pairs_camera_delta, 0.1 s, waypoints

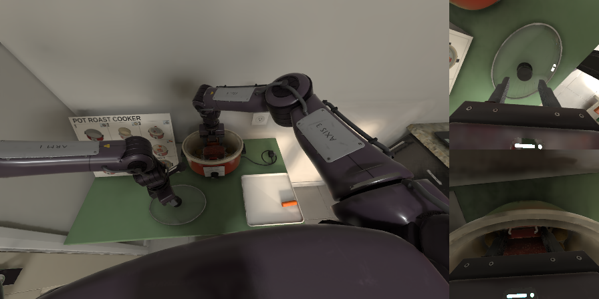R -58 -29 756, 0 58 81, 100 -5 4, 63. L -212 185 594, 0 58 81, 55 68 -49, 56. Base. Head -12 54. Camera 696, 0 -59 -81

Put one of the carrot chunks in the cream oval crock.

R: position x=-1 y=+18 z=+25 rotation rx=+0.2 ry=-0.1 rz=+0.0 grip=-6 | L: position x=-1 y=+0 z=+0 | base forward=+0 left=+0 turn_left=+0.0 | head pan=+0.1 tilt=-0.1
